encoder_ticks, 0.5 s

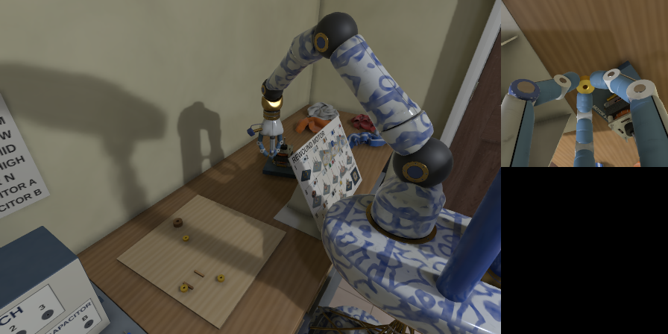R joints 5 41 -19 93 16 49 21, 539 -160 162, -1 0 -100, 63 -78 0, 14, tips 0 -14 146, 14 7 147, -13 8 147. Torso joints 590. Base. Camera 65 635 681, 49 -69 -53, -82 -58 0
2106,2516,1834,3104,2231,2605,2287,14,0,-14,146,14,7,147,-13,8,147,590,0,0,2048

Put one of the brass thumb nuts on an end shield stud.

2288,2590,1885,2948,2191,2669,1997,0,0,-8,143,1,1,140,-1,2,140,590,0,0,2048
